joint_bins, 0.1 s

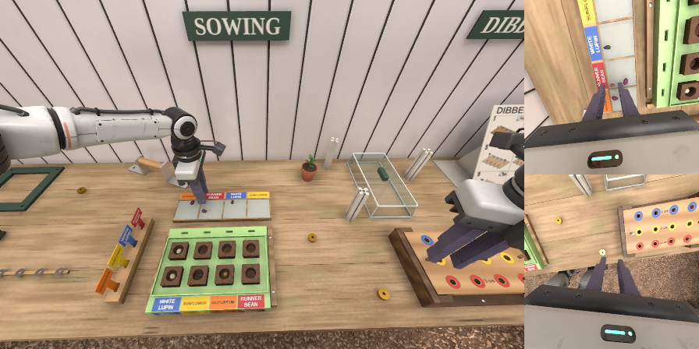R joints 98 85 -89 136 -83 96 67, 299 -330 196, 0 0 -100, -28 -96 0, 27. L joints 92 26 -115 71 101 -68 -47, 555 187 49, -1 0 -100, -100 -2 1, 31. Torso joints 391. Base. Head 0 46. Camera 151 0 561, 69 0 -72, 0 -100 0

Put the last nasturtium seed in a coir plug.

128 128 128 128 128 128 128 54 128 128 128 128 128 128 128 61 128 128 128 128 128 128
